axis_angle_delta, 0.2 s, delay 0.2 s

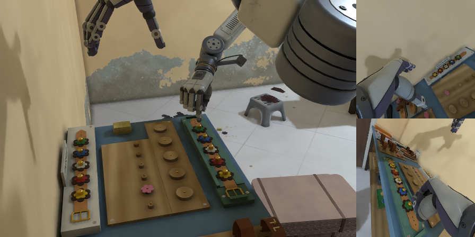R 426 -238 46, 11 33 -94, 55 76 33, 0, tips 21 44 80, 17 48 124, 6 44 75, -10 40 66, -22 39 60. L 611 28 355, 0 0 -100, -100 0 0, 96, tips 15 12 123, 21 -106 124, 4 -106 125, -13 -107 122, -28 -104 102. Base. Camera 608 659 546, -12 -87 -48, -99 14 -1

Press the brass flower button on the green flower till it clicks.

right position: 0.0 0.0 -0.9; thumb: 0.1 0.0 0.0; index: 0.0 0.0 0.0; middle: 0.0 0.0 0.0; ring: 0.0 0.0 0.0; little: 0.0 0.0 0.0
base: 0.0 0.0 0.0
